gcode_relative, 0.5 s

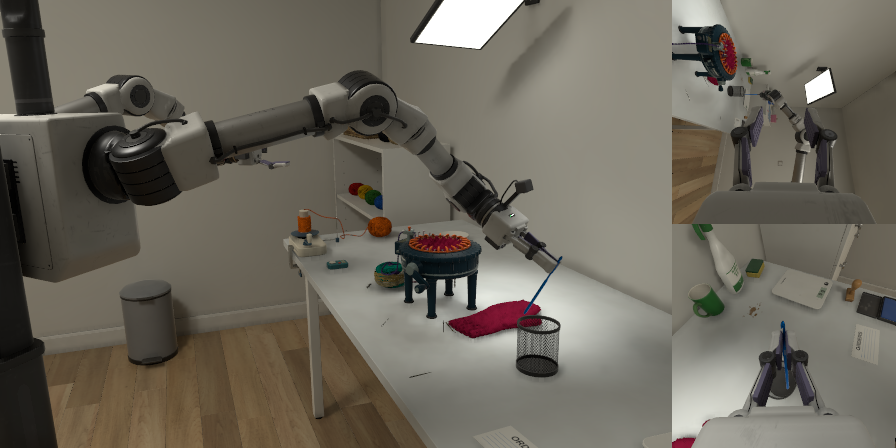R 513 -796 233, -22 -82 -53, -96 27 -2, 4. L 717 -61 400, 10 -99 0, -1 0 100, 54. Camera -601 -991 582, 84 49 -24, 50 -87 -4

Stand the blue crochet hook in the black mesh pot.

T1 G91 G1 X18.0 Y4.4 Z2.8 A-4.3 B2.2 C4.2 S0.0
